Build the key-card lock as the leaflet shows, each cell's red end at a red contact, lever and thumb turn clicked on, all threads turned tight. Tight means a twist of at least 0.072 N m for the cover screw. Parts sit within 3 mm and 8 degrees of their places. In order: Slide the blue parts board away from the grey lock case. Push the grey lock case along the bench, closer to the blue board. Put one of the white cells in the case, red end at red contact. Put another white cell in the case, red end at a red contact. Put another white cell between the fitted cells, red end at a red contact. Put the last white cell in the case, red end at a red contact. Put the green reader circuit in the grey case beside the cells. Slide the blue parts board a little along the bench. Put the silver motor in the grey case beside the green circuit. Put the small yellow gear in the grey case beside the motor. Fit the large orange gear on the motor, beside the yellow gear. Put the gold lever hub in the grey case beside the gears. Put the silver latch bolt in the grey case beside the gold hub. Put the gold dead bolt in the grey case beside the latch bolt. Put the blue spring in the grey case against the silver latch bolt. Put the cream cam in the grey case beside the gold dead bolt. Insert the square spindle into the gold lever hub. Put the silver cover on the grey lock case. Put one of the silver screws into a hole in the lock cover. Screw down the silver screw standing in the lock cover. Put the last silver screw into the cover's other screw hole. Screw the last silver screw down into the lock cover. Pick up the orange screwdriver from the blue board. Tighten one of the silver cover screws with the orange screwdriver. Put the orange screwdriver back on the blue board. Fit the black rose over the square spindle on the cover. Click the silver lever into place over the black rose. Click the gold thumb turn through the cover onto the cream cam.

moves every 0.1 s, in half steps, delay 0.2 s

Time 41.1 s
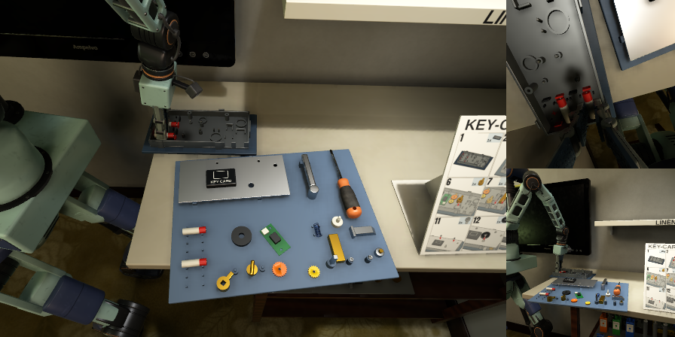C554 R448643381483599500497499400013e448507325

hold
hold
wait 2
R500490500500500496500
R502482498500500490500
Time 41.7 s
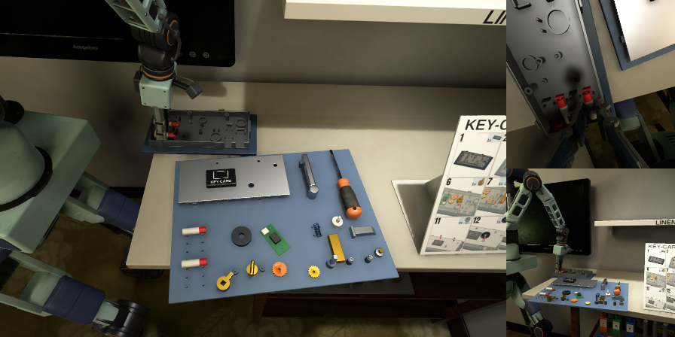C554 R448643381483599500497499400018e448507325

R502486496501500482500
R502494496499498476500
R500496498499498482500
R500498500500498492500
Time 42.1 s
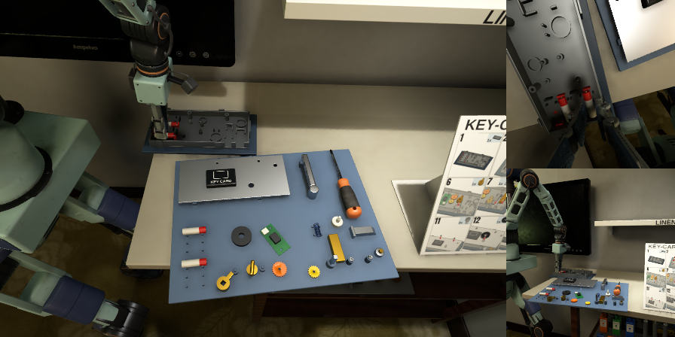C554 R448640380491600500497500400018e442503326

hold
hold
R500500500500500500483
hold
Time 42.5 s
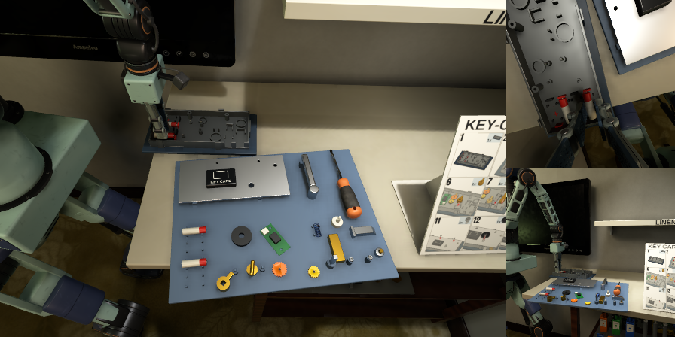C554 R448640380500600500499500400018e436499330

hold
hold
hold
R500504500
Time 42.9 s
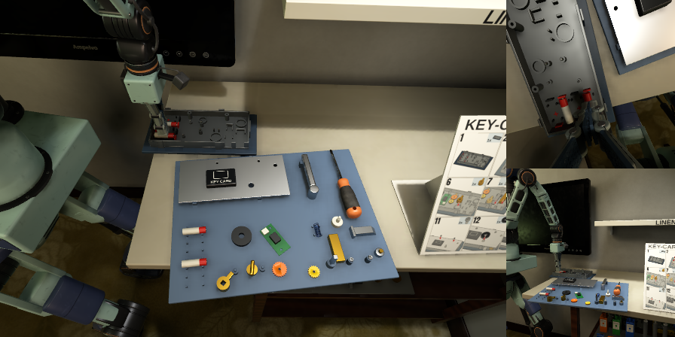C554 R448640380500600500499500400000e436499330

R500508500
R500516500
R498522500
R498526500
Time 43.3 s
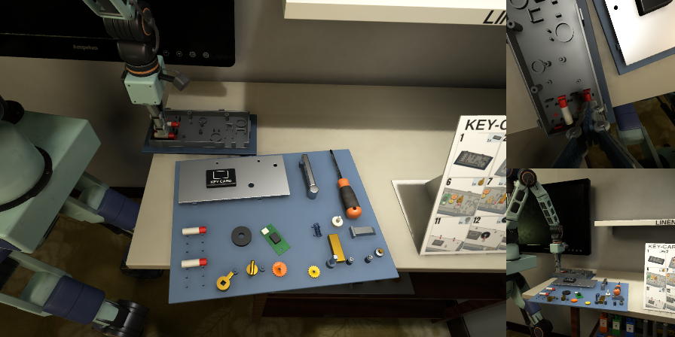C554 R448641380500600500499500400000e437500330

R498534502
R500532502
R500534502
hold
